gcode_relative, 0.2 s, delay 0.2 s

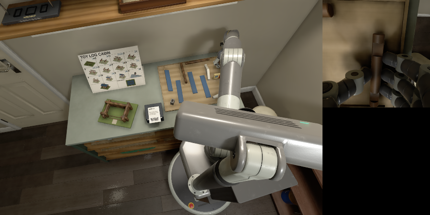R 692 -354 32, 0 0 -100, -15 -99 0, 14, tips 0 -19 175, 30 18 178, 0 17 178, -30 17 178. Base. Camera -70 266 1137, 45 -6 -89, -27 -96 -7

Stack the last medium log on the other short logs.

G91 G1 X-0.2 Y2.6 Z24.7 A0.0 B0.0 C1.0 S0.0
